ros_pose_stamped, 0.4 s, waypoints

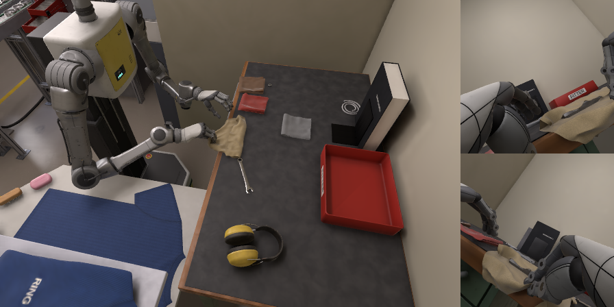R 526 -115 933, 64 30 -70, 69 17 70, 0, tips 18 46 135, 29 52 135, 5 52 136, -11 51 131. L 540 46 936, 71 -34 -61, -62 10 -78, 73, tips 11 -6 134, 25 -96 135, 6 -96 135, -11 -96 131. Base. Camera 761 -887 1820, -12 61 -78, 98 19 -1
right_pose: {position: {x: 0.5264, y: -0.1154, z: 0.9330}, orientation: {x: 0.548, y: 0.743, z: 0.338, w: 0.184}}
right_gripper: {position: 0.0000}
right_thumb: {thumb_x: 0.0178, thumb_y: 0.0464, thumb_z: 0.1349}
right_index: {index_x: 0.0288, index_y: 0.0516, index_z: 0.1348}
right_middle: {middle_x: 0.0050, middle_y: 0.0524, middle_z: 0.1361}
right_ring: {ring_x: -0.0113, ring_y: 0.0512, ring_z: 0.1314}
left_pose: {position: {x: 0.5400, y: 0.0459, z: 0.9357}, orientation: {x: -0.547, y: 0.712, z: -0.391, w: 0.201}}
left_gripper: {position: 0.0734}
left_thumb: {thumb_x: 0.0113, thumb_y: -0.0063, thumb_z: 0.1341}
left_index: {index_x: 0.0250, index_y: -0.0959, index_z: 0.1355}
left_middle: {middle_x: 0.0064, middle_y: -0.0959, middle_z: 0.1351}
left_ring: {ring_x: -0.0112, ring_y: -0.0964, ring_z: 0.1313}
base: {forward: 0.0000, left: 0.0000, turn_left: 0.000}

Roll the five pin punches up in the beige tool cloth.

right_pose: {position: {x: 0.5261, y: -0.1157, z: 0.9327}, orientation: {x: 0.538, y: 0.752, z: 0.339, w: 0.175}}
right_thumb: {thumb_x: 0.0214, thumb_y: 0.0742, thumb_z: 0.1226}
right_index: {index_x: 0.0212, index_y: 0.0373, index_z: 0.1283}
right_middle: {middle_x: 0.0059, middle_y: 0.0438, middle_z: 0.1311}
right_ring: {ring_x: -0.0113, ring_y: 0.0508, ring_z: 0.1309}
left_pose: {position: {x: 0.5404, y: 0.0186, z: 0.9224}, orientation: {x: -0.510, y: 0.723, z: -0.411, w: 0.220}}
left_gripper: {position: 0.0733}
left_thumb: {thumb_x: 0.0114, thumb_y: -0.0066, thumb_z: 0.1341}
left_index: {index_x: 0.0249, index_y: -0.0952, index_z: 0.1354}
left_middle: {middle_x: 0.0064, middle_y: -0.0958, middle_z: 0.1351}
left_ring: {ring_x: -0.0112, ring_y: -0.0959, ring_z: 0.1313}
base: {forward: 0.0002, left: -0.0001, turn_left: 0.000}
